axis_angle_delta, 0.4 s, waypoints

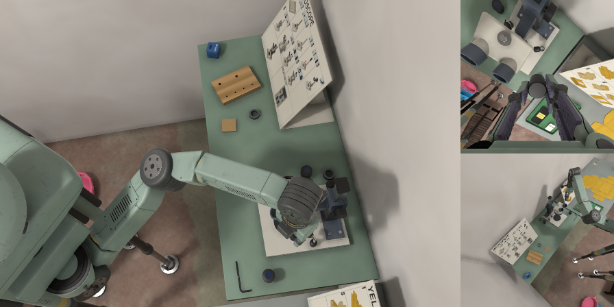R 648 367 292, 1 0 -100, 97 -26 1, 30. Base. Camera 730 127 1295, -30 30 -90, 84 54 -10

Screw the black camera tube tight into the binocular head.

position: -3.6 8.3 1.5; rotation: 0.14 0.09 -0.99 3.7; gripper: 2.0
base: 0.0 0.0 0.0
